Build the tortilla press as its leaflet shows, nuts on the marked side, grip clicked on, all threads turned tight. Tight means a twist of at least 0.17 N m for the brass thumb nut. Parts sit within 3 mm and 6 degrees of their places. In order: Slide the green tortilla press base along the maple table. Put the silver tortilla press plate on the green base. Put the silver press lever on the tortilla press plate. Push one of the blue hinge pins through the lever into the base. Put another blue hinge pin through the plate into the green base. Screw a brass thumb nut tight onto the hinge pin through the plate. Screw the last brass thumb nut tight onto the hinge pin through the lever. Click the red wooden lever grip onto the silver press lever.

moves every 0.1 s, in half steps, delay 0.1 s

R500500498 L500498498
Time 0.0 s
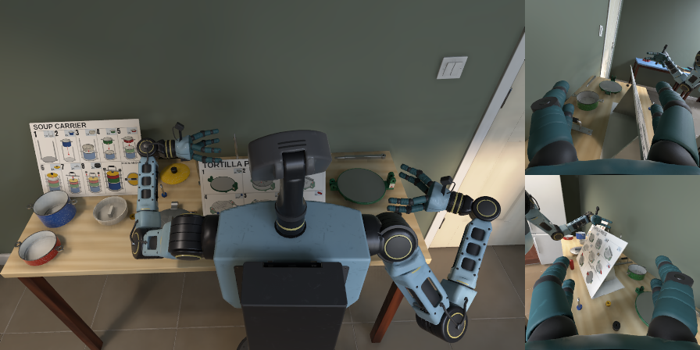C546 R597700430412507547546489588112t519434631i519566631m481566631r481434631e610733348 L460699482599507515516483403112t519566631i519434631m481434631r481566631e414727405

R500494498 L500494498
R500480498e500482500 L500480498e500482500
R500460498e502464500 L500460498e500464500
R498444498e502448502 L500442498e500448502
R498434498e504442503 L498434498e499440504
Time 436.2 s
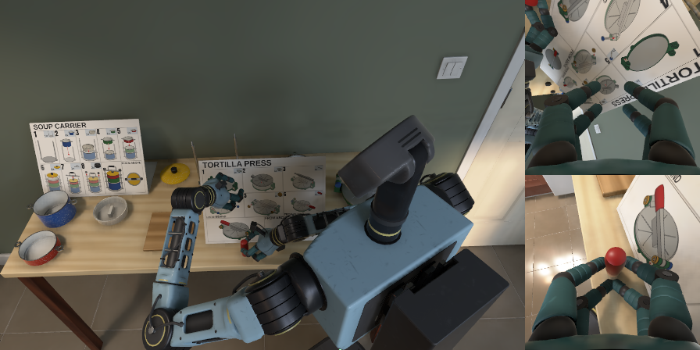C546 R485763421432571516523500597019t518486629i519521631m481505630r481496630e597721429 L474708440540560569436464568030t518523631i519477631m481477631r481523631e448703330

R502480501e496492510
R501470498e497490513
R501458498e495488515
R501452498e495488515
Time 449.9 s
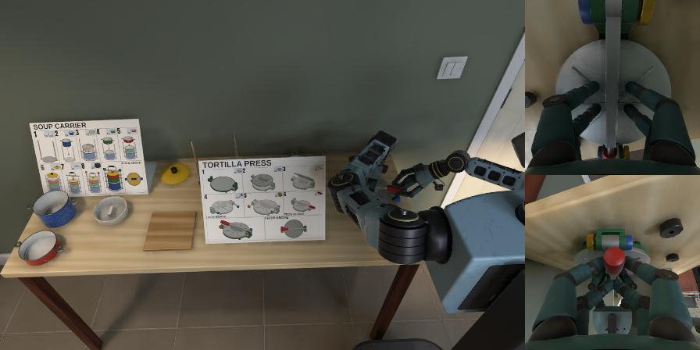C546 R621753480432571517476501403019t518485630i519520630m481505630r481496630e715705418 L593760488486599503524500597034t518525631i519475631m481475631r481525631e558696422

hold
hold
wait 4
Lt500495500i500504500m500505500r500495500
hold
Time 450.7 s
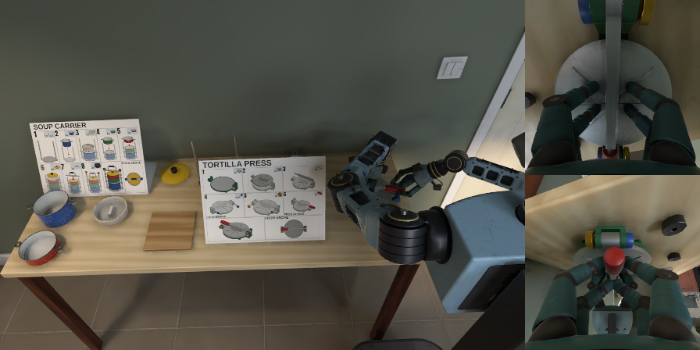C546 R620753480432571518476501403019t518485630i519520630m481505630r481496630e714705419 L593760488486599503524500597034t518525631i519475631m481475631r481525631e558696422

Lt500495500i500504500r500495500
Lt500495500i500504500m500505500r500495500
Lt500495500i500504500m500505500r500495500
Lt500495500i500504500m500505500r500495500
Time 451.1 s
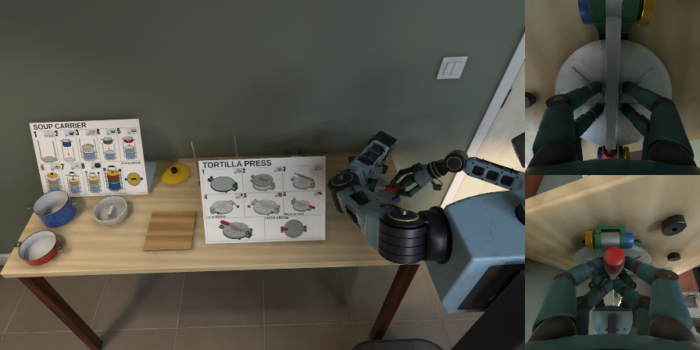C546 R620753480432571518476501403019t518485630i519520630m481505630r481496630e714705419 L593760488486599503524500597024t518519631i519479631m481480631r481520631e558696422

Lt500495500i500504500m500505500r500495500
Lt500495500i500504500m500505500r500495500
Lt501500500i500504500m500505500r500495500
Lt500501500i500504500m500505500r500500499
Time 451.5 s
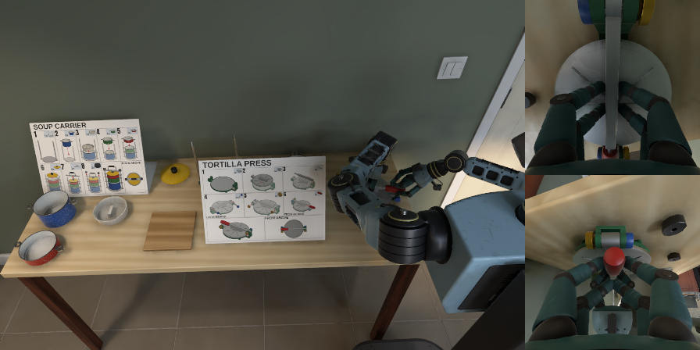C546 R620753480432571518476501403019t518485630i519520630m481505630r481496630e714705419 L593760488486599503524500597015t518514631i519483631m481486631r481515631e558696422

Li500504501m500500499
Li500504500m500499499r500500499
Li500505500
Lt500493498i500508497m500510497r500491497
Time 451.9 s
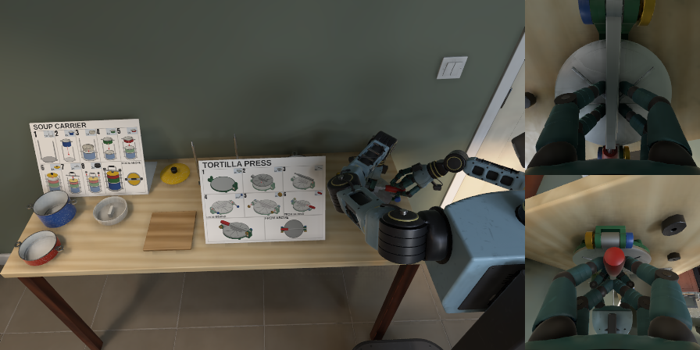C546 R620753480432571518476501403019t518485630i519520630m481505630r481496630e714705419 L593760488486599503524500597012t518515631i519487631m481487631r481516631e558696422

Lt500483492i500523487m500526488r500475488
Lt500474485i500536475m500537476r500463476
Lt500473483i500538471m500538472r500461472
Lr500462473
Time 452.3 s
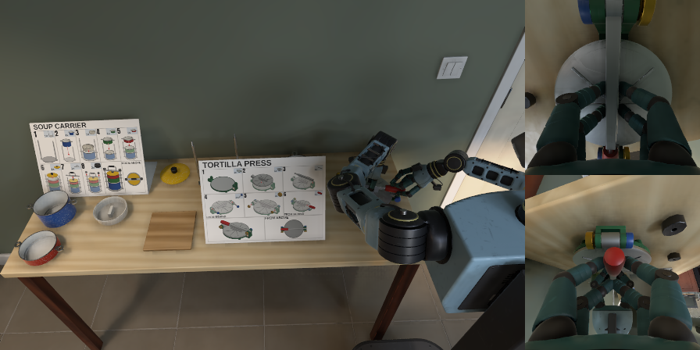C546 R620753480432571518476501403019t518485630i519520630m481505630r481496630e714705419 L593760488486599503524500597007t518512630i519489631m481489630r481513630e558696422

Lt500474485
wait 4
L500496498
hold
hold
R496498499
R494498499
R490498500
R487498502
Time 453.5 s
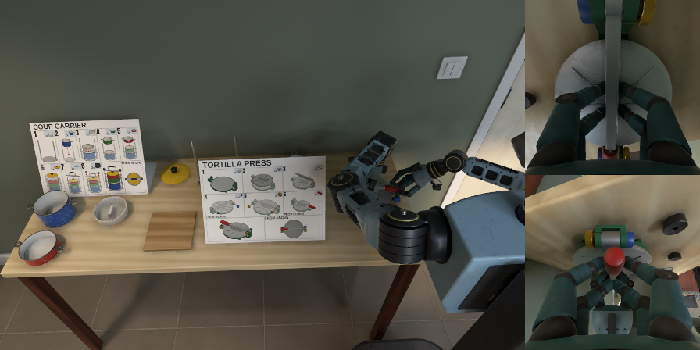C546 R620753481432571518476501403019t518485630i519520630m481505630r481496630e714705419 L593760488486599503524500597007t518512630i519489631m481489630r481513630e558696422

R485498501
R487498502
R488498500
R486498499
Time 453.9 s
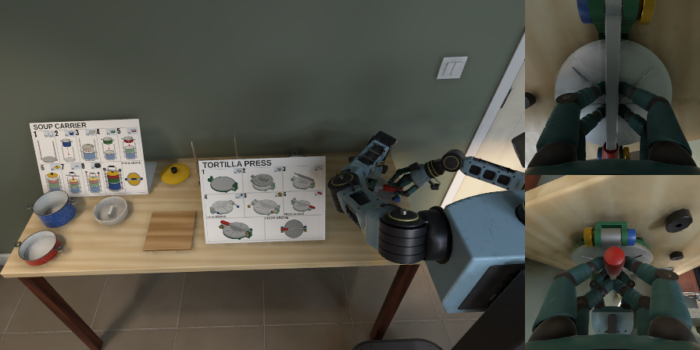C546 R618753481432571517476501403019t518485630i519520630m481505630r481496630e712705420 L593760488486599503525500597007t518512630i519489631m481489630r481513630e558696422

R482498500
R482496500 L501494496
R482496500
R482496500
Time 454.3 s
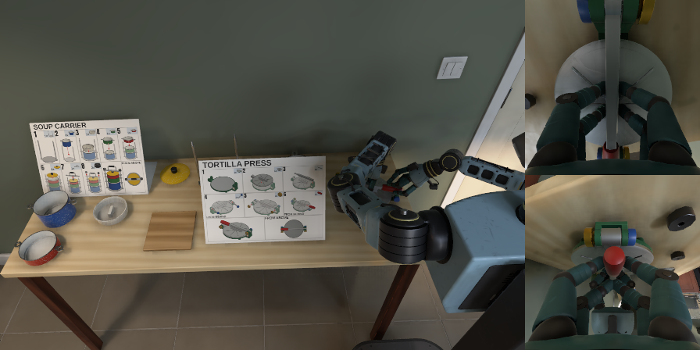C546 R617753481433572517476501403019t519485630i519519630m481505630r481496630e711705420 L592760488486599503524500597007t518512630i519489631m481489630r481513630e558696422

hold
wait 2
R493496496
R495496495 Lt500475486i500538471m500538471
R501496494
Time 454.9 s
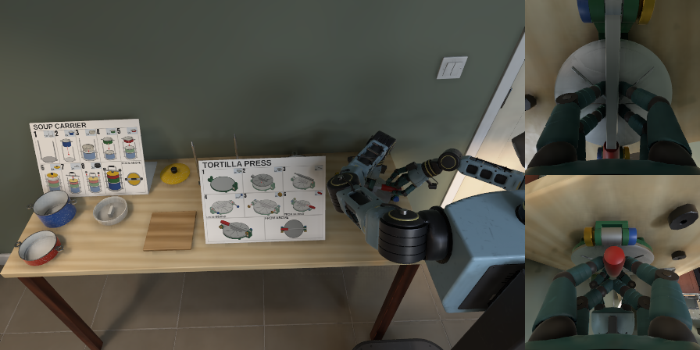C546 R617753482433572517476501403019t519485630i519519630m481505630r481496630e710704420 L592760488486599503524500597007t519512630i519489631m481489630r481513630e558696422

R507498493
R511498494
R513498495
hold
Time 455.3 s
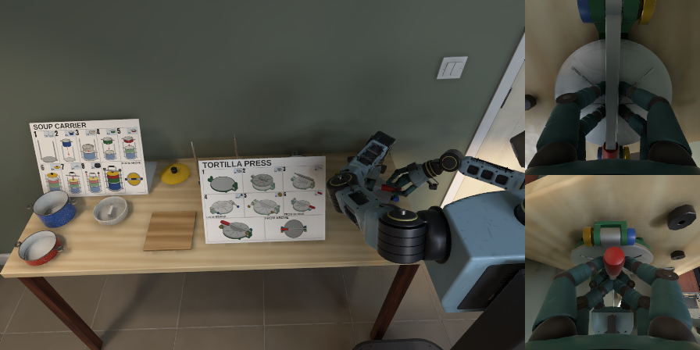C546 R617753481432571517476501403019t518485630i519519630m481505630r481496630e711705420 L592760488486599503524500597007t519512630i519489631m481490630r481513630e558696422

R509498496
hold
hold
hold
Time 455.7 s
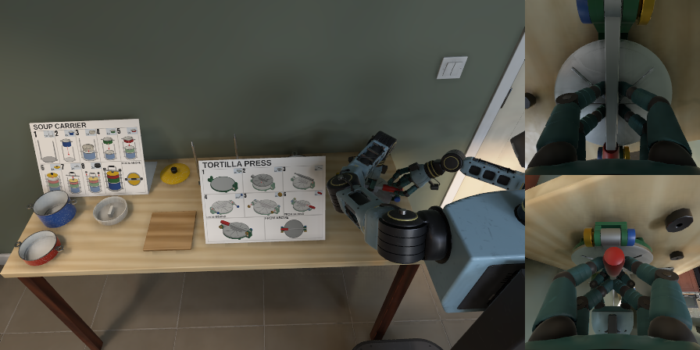C546 R618753481432571518476501403019t518485630i519519630m481505630r481496630e712705419 L593760488486599503524500597007t519512630i519489631m481490630r481513630e558696422

R503498496
R501498496
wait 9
R501496496
hold
hold
hold
Lt500481491i500531480m500531480r500470482
Lt500493498i500512495m500512495r500489496
Lt500501500i500499500m500499500r500501500
Lt500503500i500497500m500497500r500503500
Lt500505500i500495500m500495500r500505500
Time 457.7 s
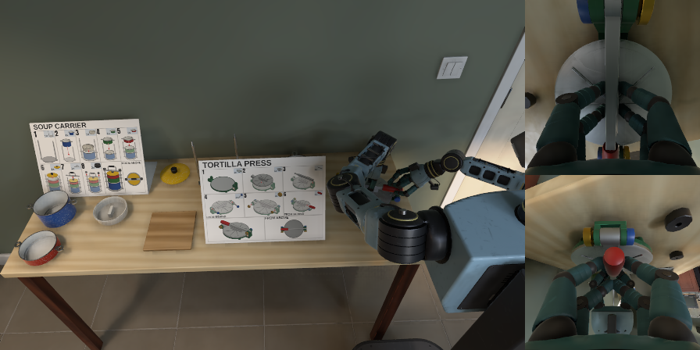C546 R618753481432571518476501403019t518485630i519519630m481505630r481496630e712705419 L593760488486599503524500597009t519514631i519488631m481489631r481514631e558696422

Lt500511500i500487500m500487500r500511500
Li500487499
R502498498 L498500498t500506500i500491500m500491500r500507500
Li500497500r500502500
